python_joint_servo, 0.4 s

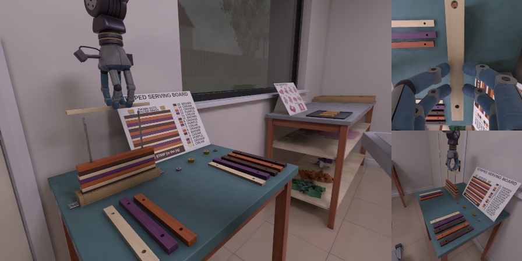R joints 3 44 79 0 58 14, 841 -39 1092, -1 0 -100, 95 -30 -1, 16, tips 18 -16 146, 18 16 146, -18 16 146, -18 -16 146. Torso joints 558. Base. Camera 385 331 1132, 48 -85 -23, -87 -49 -4
arm.servo_j([0.060, 0.768, 1.382, 0.000, 1.004, 0.242])
arm.gripper.move(0.016)
arm.move_thumb(0.018, -0.016, 0.146)
arm.move_index(0.018, 0.016, 0.146)
arm.move_middle(-0.018, 0.016, 0.146)
arm.move_ring(-0.018, -0.016, 0.146)
torso.move(0.558)
base.move(0.000, 0.000, 0.000)

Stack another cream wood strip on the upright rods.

arm.servo_j([0.061, 0.774, 1.390, 0.006, 0.983, 0.233])
arm.gripper.move(0.001)
arm.move_thumb(0.018, 0.000, 0.139)
arm.move_index(0.018, -0.008, 0.134)
arm.move_middle(-0.018, -0.009, 0.134)
arm.move_ring(-0.018, 0.009, 0.134)
